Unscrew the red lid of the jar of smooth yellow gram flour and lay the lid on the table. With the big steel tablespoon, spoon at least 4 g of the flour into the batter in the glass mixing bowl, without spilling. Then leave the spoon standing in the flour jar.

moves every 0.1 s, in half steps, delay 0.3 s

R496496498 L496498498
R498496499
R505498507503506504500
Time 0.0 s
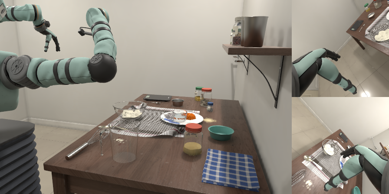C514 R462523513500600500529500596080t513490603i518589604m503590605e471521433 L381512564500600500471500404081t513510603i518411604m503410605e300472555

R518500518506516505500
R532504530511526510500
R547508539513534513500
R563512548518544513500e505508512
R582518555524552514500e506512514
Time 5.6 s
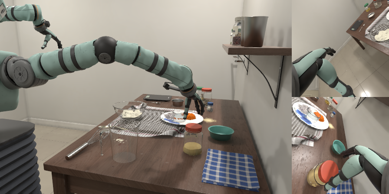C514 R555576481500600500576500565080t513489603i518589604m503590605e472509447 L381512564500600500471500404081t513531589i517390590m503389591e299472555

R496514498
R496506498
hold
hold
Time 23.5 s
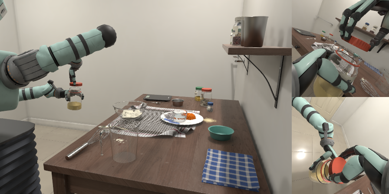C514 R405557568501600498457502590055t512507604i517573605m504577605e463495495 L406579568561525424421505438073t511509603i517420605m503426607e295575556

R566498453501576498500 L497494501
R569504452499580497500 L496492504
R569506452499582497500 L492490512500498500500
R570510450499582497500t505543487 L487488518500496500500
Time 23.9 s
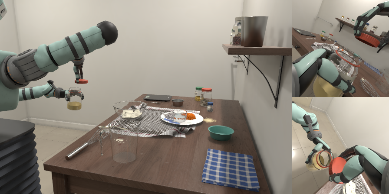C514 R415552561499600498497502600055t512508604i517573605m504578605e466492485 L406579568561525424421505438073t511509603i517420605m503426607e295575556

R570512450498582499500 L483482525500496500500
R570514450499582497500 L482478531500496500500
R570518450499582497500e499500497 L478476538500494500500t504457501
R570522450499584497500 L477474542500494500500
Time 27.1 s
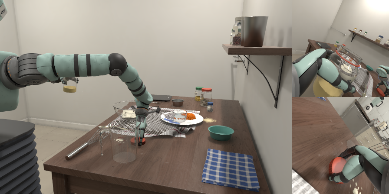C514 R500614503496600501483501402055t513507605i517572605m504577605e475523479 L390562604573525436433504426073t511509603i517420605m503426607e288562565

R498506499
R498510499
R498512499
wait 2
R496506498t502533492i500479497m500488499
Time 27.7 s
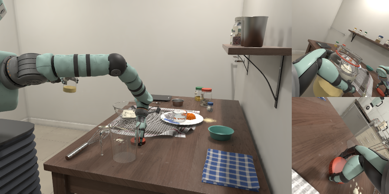C514 R500615503496600501483501402054t513508604i517572605m504577605e475523480 L390562604573524436433504426073t511509603i517420605m503426607e288562565

R496498498t501512499i500493500m500496500
R496498498t500499500i500501500m500501500
Rt500499500i500501500m500501500
Rt500499500i500501500m500502500
R496496498t500499500i500502500m500502500
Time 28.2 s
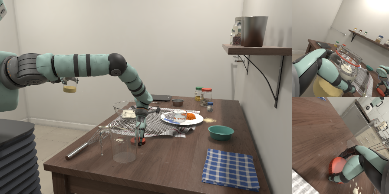C514 R500614503496600501483501401055t513507604i518573605m504578605e475523479 L390562604573525436433504426073t511509603i517420605m503426607e289562565

R496488498t500495499i500505500m500505500
R496478498t500487499i500511500m500510500
R495462502t500487500i500510500
R488450505t500492500i500508499
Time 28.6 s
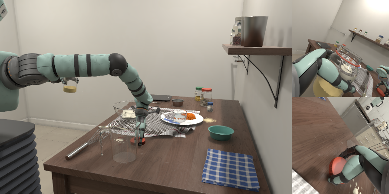C514 R500615503496600501483501401061t513504604i518575605m504580605e475523479 L390562604573525436433504426073t511509603i517420605m503426607e288562565

R476444517499500497500i500502499m500502500
R462442530i500499500
R448448545497500496500m500499500
R436456555497500496500t500501500m500497500
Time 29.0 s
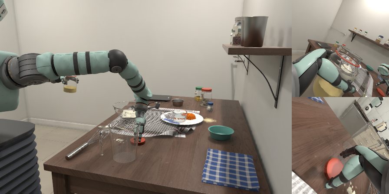C514 R499608504496600502483501401080t513492604i518587605m504589605e475518477 L390562604573525436433504426073t511509603i517420605m503426607e288562565

R429470561499500497500m500496500
R428482562
R426492563498500499500
R422500566
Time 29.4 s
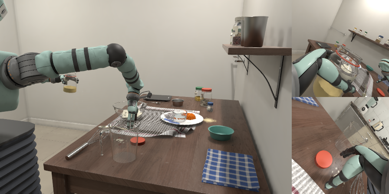C514 R490598512499600501483501401080t513492604i518586605m504590605e474513479 L390562604573525436433504426073t511509603i517420605m503426607e288562565

R421504568
R422504566
R431504557
R440504548
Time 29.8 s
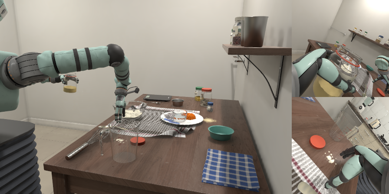C514 R473595529501600500483500401080t513493604i518586605m504586605e471515490 L390562604573525436433504426073t511509603i517420605m503426607e288562565

R456502534
R474498521
R487496509
hold
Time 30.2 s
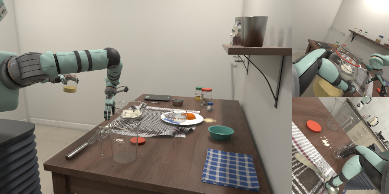C514 R459597542501600499483499401080t513493604i518586605m504586605e465519503 L390562604573525436433504426073t511509603i517420605m503426607e288562565

hold
R499498497
hold
Ri499500500m500495500
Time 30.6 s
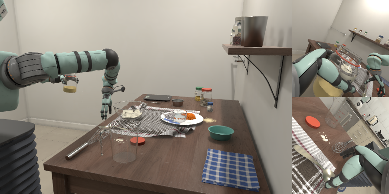C514 R454597546501600500483500401080t513493604i518586605m504586605e464519506 L390562604573525436433504426073t511509603i517420605m503426607e288562565

Rt500499500i498501500m500474495
Rt500498500i496502499m500456477
Rt500497500i496502499m501458462
Ri498501499m499475466
Rm500490478
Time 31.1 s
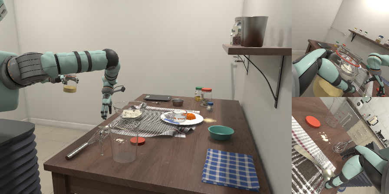C514 R454597546500600500483500401074t513492604i517587605m504571603e464520506 L390562604573525436433504426073t511509603i517420605m503426607e288562565

Ri498504499
Rm501500496
Ri499503499
Lt504457501i499527500
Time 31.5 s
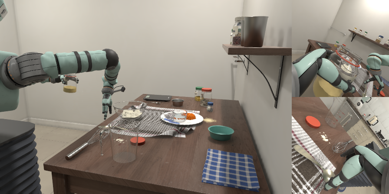C514 R454597546500600500483500401058t513490603i514585605m505537565e464520506 L390562604573525436433504426073t511509603i517420605m503426607e288562565

hold
Rt500505501i500499500
R499498497t500509499i500494501
R498502499t500513495i500489497
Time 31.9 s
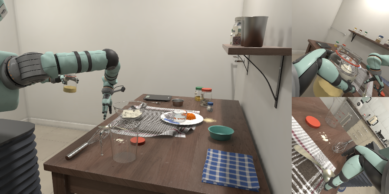C514 R454597546500600500483500401060t513490603i513589604m505537563e464520506 L390562604573525436433504426073t512509603i516420605m503426607e288562565

R498508499t500514488i500485490
R501514498t500512488i500487487
R503518499t500511491i500490490
R501522498t501510496i501491495
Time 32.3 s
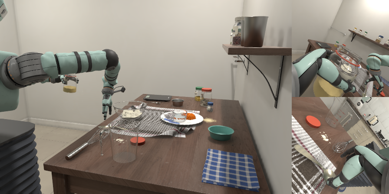C514 R454598546500600500483500401048t513499603i513582605m505537563e464520506 L390562604573525436433504426073t513509603i516420605m502426607e288562565

R501522498t500503499i500498500m500500499
R500522500502500501500t500501499i500499499
R500520500t500501499i500498499
R500516500t501510497i502488496m500500498
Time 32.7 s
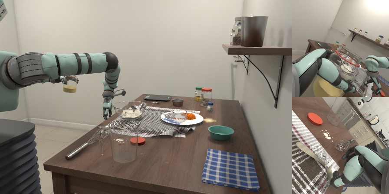C514 R455603546500600500483500401026t513513591i513566592m505537563e463523508 L390562604573525436433504426073t513509603i516420605m502426607e288562565

R501512498t501518494i503481492m500500497
R499506497t500498501i500500501m500500501 Lt501457501
R498500499t500495502m500500501
R498498499
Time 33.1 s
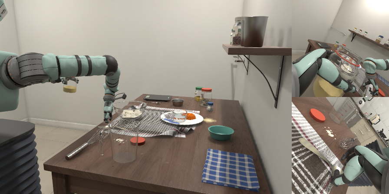C514 R455608547500600500483500401016t514519589i514559590m505537561e462527509 L390562604573525436433504426073t513509603i516420605m502426607e288562565

Rm500500501
Ri500501500
hold
hold
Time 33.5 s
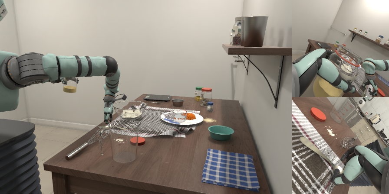C514 R456609547500600500483500401018t514518590i514561591m505537562e462527509 L390562604573525436433504426073t512509603i516420605m502426607e288562565

R499502497
R499510497
R497518496
R496522498
R498522499
R499518497
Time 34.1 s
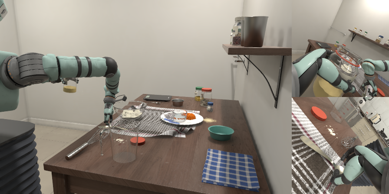C514 R456611547500600500483500401019t514517591i514562591m505537562e462528509 L390562604573525436433504426073t512509603i516420605m502426607e288562565

R497510496
R496504498
hold
hold
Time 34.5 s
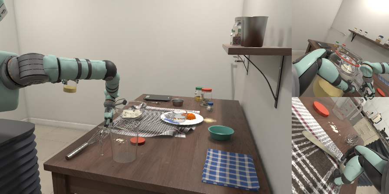C514 R456617547500600500483500401019t514517591i514562591m505537562e461532510 L390562604573525436433504426073t512509603i516420605m502426607e288562565

R499496497
hold
Rt500503500i500497500
Rt500505500i500495500
hold
Ri500495500
Ri500495500
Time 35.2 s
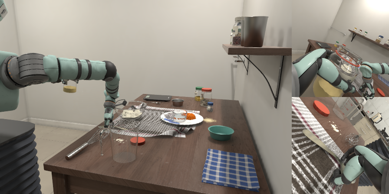C514 R456617547500600500483500401018t514518591i514561591m505537562e461533510 L390562604573525436433504426073t512509603i516420605m502426607e288562565

Rt500501500i500495500
Rt501502500i501495500
Rt501503500i501495500
Rt501504500i501495500
